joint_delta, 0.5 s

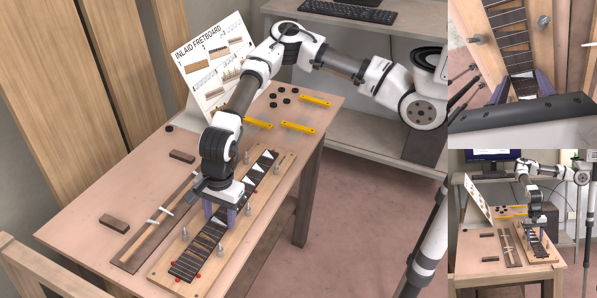R joints 2 102 -103 105 -81 75 5, 562 374 35, 0 0 -100, 99 10 0, 53. Torso joints 618. Base. Camera 175 887 753, 46 -64 -62, -82 -57 -2

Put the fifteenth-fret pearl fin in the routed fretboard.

R485500522420546534448500 B500500500
